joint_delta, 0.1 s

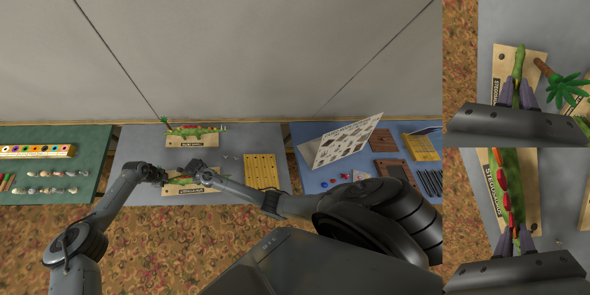R joints 4 -5 -33 82 13 -87 140, 398 -15 143, -1 2 -100, 87 -49 -1, 18. L joints 59 18 -101 54 -56 -11 5, 501 168 112, -1 -2 -100, 86 -51 0, 17. Torso joints 708. Base. Camera 206 -31 996, 30 -20 -93, -56 -83 0

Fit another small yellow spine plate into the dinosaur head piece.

R501507491527507475502500 L502500501502498499501500 B500500500
